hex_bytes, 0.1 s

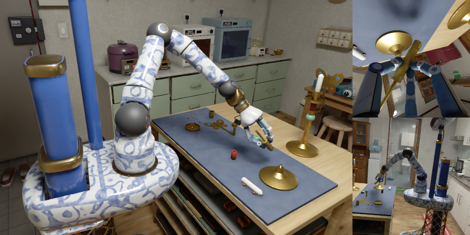R 362 493 857, 63 69 -36, 77 -61 18, 13, tips 0 -30 149, 7 3 145, -6 1 145. Base. Camera 1410, 1 43 90, 100 -2 0

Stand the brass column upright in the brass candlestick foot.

7B77FF7E97CC80C665FF3800800800800800800800800800800800800
